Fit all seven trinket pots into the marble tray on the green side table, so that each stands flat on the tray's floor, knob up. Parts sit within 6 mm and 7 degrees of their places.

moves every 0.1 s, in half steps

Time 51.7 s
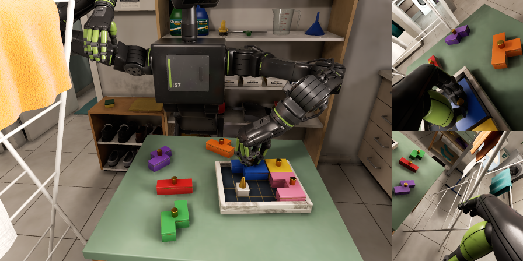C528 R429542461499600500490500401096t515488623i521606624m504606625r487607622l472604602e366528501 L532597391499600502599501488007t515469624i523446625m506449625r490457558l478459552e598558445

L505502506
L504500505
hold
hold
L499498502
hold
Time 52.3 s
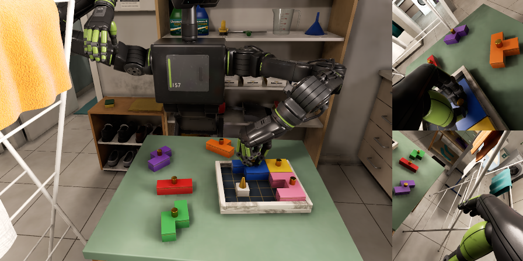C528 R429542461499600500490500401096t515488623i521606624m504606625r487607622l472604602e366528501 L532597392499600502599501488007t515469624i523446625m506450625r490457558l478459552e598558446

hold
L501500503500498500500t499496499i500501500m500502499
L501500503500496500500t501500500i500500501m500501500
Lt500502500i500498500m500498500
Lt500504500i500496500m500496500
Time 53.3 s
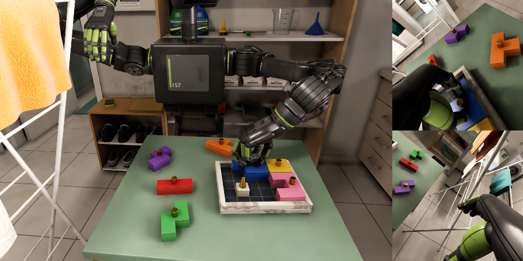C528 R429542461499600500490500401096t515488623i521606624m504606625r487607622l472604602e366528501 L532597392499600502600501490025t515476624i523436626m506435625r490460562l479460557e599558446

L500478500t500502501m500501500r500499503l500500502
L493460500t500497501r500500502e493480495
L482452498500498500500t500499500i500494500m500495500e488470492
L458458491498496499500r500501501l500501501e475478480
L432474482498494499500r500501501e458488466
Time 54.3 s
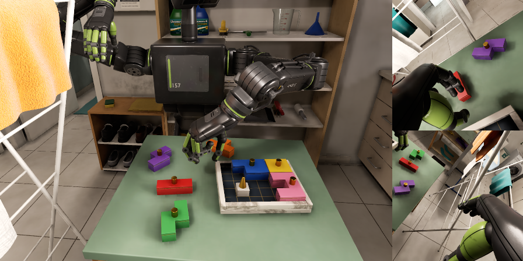C528 R429542460499600500490500401096t515488623i521606624m504606625r487607622l472604602e366528501 L500589383500600501600500501031t515476624i523430626m506431625r490460566l479461559e578551433

L407510477497492501500
L419516481497492501500
L438522484
L464524490500496500500
L485520497
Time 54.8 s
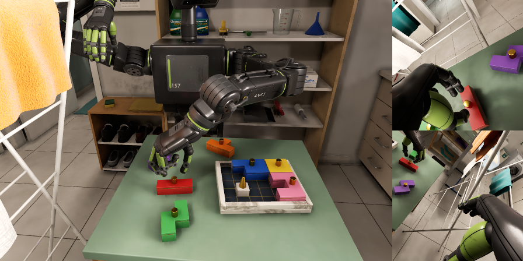C528 R428542461499600500490500401096t515488623i521606624m504606625r487607622l472604602e366528501 L482594379501600501600499506031t515476624i523430626m506431625r490460566l479461559e562553428

hold
L502500501
L502498501
hold
Lt500496500i500504500m500503500
L503502502i500503499m500502499
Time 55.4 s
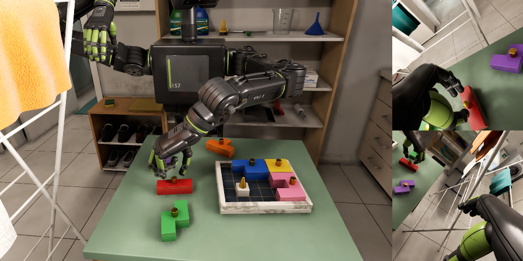C528 R429542461499600500490500401096t515488623i521606624m504606625r487607622l472604602e366528501 L482595379500600501600500506027t515474624i523432626m506432625r490460566l479461559e561554428

L503508502i500505500m500504500
L502518501t500496500i500505500m500504500
L501524503
L501518503t500497500i500505500m500504500e503504502
L502510501t500497500i500505500m500504500
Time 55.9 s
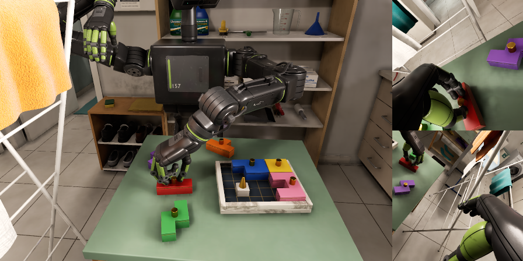C528 R429542460499600500490500401096t515488623i521606624m504606625r487607622l472604602e366529501 L482600379500600501600500506016t515470624i524439626m506438625r490460566l479461559e562556428

L502504501t500497500i500505500m500504500
Lt500496500i500505500m500505500
Lt500496500i500506500m500505500
Lt500501500i500501500m500505500
Lm500505500
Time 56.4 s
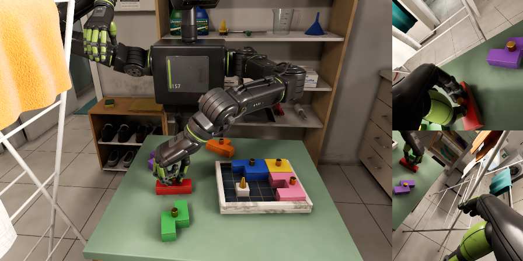C528 R429542461499600500490500401096t515488623i521606624m504606625r487607622l472604602e366529501 L482601379500600501600500506009t515468625i524443626m506445625r490460566l479461559e562556428

Lm500505500
Lt500496499i500504499m500500499
L503498502t501492499i499505499m500500499r500499498l500499498
Lt500493499m500499499r500500497l500500498
Ll500500497
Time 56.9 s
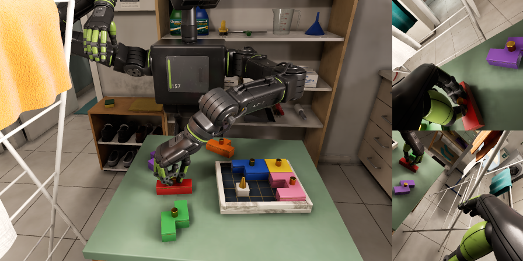C528 R429542461499600500490500401096t515488623i521606624m504606625r487607622l472604602e366529501 L482601379500600501600500506007t515467625i524444626m506445625r490460564l479461558e562556428

L502496501m500502499r500500497l500500498
L502484501t501495498l500499498
L502468501l500499498
L506446502499492502500r499499499
L513432502499484502500
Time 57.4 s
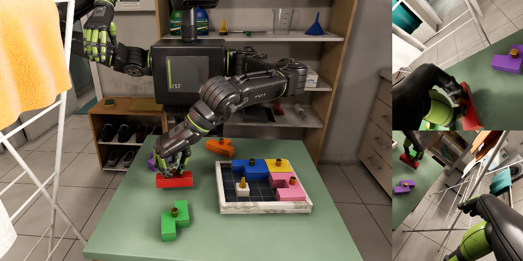C528 R429542460499600500490500401096t515488623i521606624m504606625r487607622l472604602e366529501 L483593379500600500599500510007t514467624i524444626m506446625r490459561l478460555e563553428

L528436498500468500500
L541452494501452498500t502493499i499505498r500499499l500500499e546452522
L546468493501444498500r500499498
L548478494500440500500t502492498l500499498
L547488496500438500500r500499498
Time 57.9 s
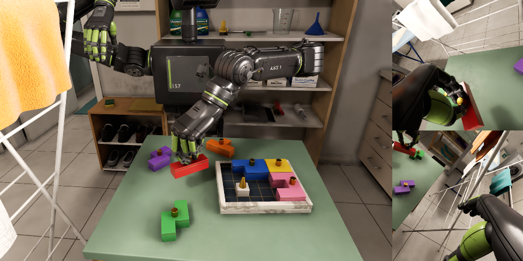C528 R429542461499600500490500401096t515488623i521606624m504606625r487607622l472604602e366529501 L494583376500600500583500555007t515467624i524444626m506446625r490458559l478459553e574542433

L547492496502438501500i499506498
L546494493503440499500t501493498e523464523
L546496493501440498500
L548498494500438500500
L548500494502438501500
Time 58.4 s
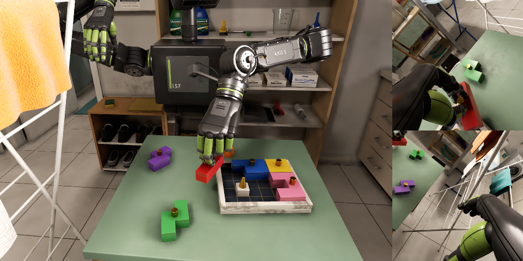C528 R429542461499600500490500401096t515488623i521606624m504606625r487607622l472604602e366529501 L505582374500600500545500589007t515466624i524444626m506446625r490458558l478459552e581533439

L548502494503438499500t501494499
L543508493501442498500t501495499i499505498m500501500e493476507
L535516495500454500500r500500501l501501501
L528524498500466500500
L517530500500482500500t502495499r500501501
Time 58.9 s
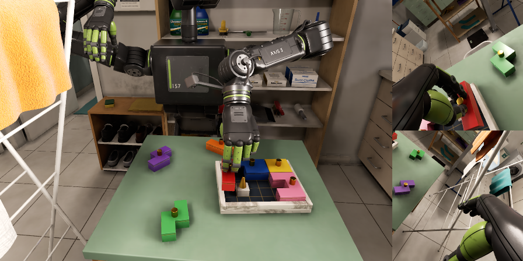C528 R429542461499600500490500401096t515488623i521606624m504606625r487607622l472604602e366529501 L516587372500600500497500600007t514467624i524445626m506446625r490458559l479460553e580530441

L506528502
L502516501
L501504503501500498500
hold
L501496503500500500500
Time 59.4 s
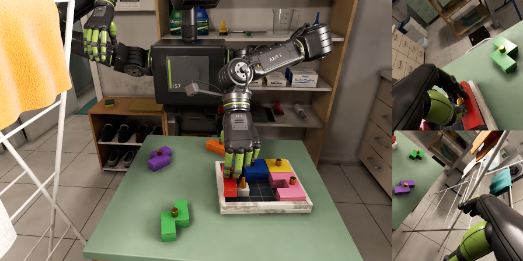C528 R429542461499600500490500401096t515488623i521606624m504606625r487607622l472604602e366529501 L517590372500600501497499600007t515467625i524445626m506446625r490459559l479460553e580531440

hold
L503500502498496499500
L508502503498494499500
L505502503
L503502502501498498500
